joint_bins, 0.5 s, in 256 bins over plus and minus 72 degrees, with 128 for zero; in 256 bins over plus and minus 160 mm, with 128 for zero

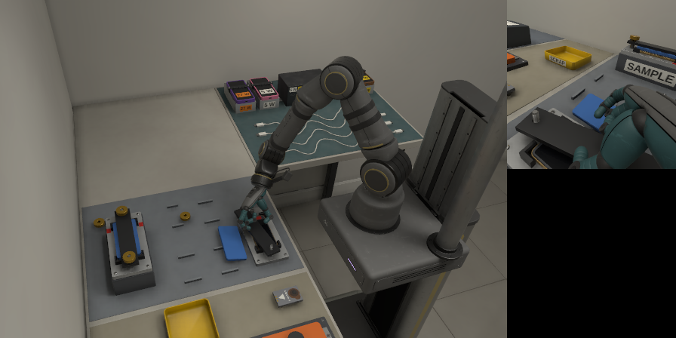R joints 58 31 13 126 -117 -51 81, 364 -84 51, -10 59 -80, 98 18 2, 27, tips 13 12 91, 13 67 91, 5 36 62. Torso joints 558. Base. Camera 691 717 988, -27 -72 -64, -95 32 4

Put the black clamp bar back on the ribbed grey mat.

128 134 128 126 129 130 124 87 128 128 128 128 128 128 128 128 128 128 128 128 128
